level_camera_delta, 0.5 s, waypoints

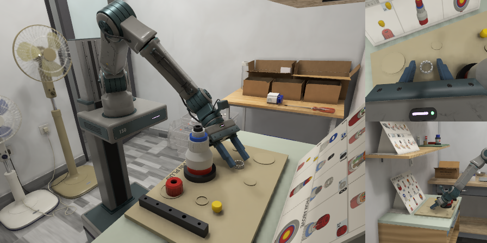R 142 357 560, 45 63 -63, -81 -1 -59, 49. Camera 394, -2 38 93, 100 6 0

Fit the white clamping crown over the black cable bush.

R500506500
